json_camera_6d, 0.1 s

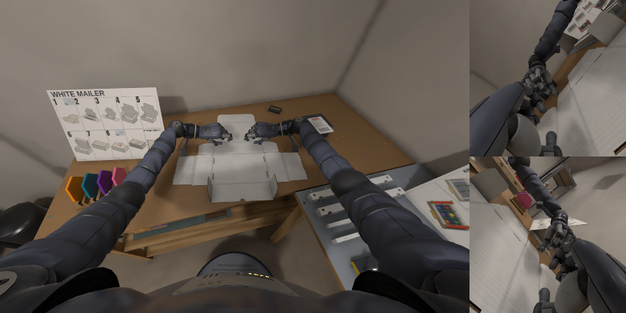R 71 -69 733, -58 34 74, -81 -19 -55, 19, tips 17 23 106, 17 70 108, 6 43 74, -10 40 66, -22 39 59. L -40 -67 728, 56 29 77, -83 25 51, 19, tips 17 -23 107, 17 -70 108, 7 -43 74, -10 -40 66, -22 -39 59. Base. Head 1 52. Camera 585, 0 -62 -79
{"right": {"position": [0.071, -0.069, 0.733], "rotation": [0.047, 0.923, -0.382, -0.813, -0.187, -0.551], "gripper": 0.019, "thumb": [0.017, 0.023, 0.106], "index": [0.017, 0.070, 0.108], "middle": [0.006, 0.043, 0.074], "ring": [-0.010, 0.040, 0.066], "little": [-0.022, 0.039, 0.059]}, "left": {"position": [-0.040, -0.067, 0.728], "rotation": [0.045, 0.924, -0.379, -0.826, 0.248, 0.506], "gripper": 0.019, "thumb": [0.017, -0.023, 0.107], "index": [0.017, -0.070, 0.108], "middle": [0.007, -0.043, 0.074], "ring": [-0.010, -0.040, 0.066], "little": [-0.022, -0.039, 0.059]}, "base": [0.000, 0.000, 0.000], "head": [0.010, 0.906]}

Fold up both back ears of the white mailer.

{"right": {"position": [0.058, -0.056, 0.746], "rotation": [0.047, 0.923, -0.381, -0.814, -0.186, -0.550], "gripper": 0.019, "thumb": [0.017, 0.023, 0.106], "index": [0.017, 0.070, 0.108], "middle": [0.006, 0.043, 0.074], "ring": [-0.010, 0.040, 0.066], "little": [-0.021, 0.039, 0.059]}, "left": {"position": [-0.026, -0.053, 0.742], "rotation": [0.046, 0.925, -0.377, -0.828, 0.247, 0.504], "gripper": 0.019, "thumb": [0.017, -0.024, 0.106], "index": [0.017, -0.070, 0.107], "middle": [0.007, -0.044, 0.073], "ring": [-0.010, -0.040, 0.066], "little": [-0.021, -0.039, 0.060]}, "base": [0.000, 0.000, 0.001], "head": [0.010, 0.905]}
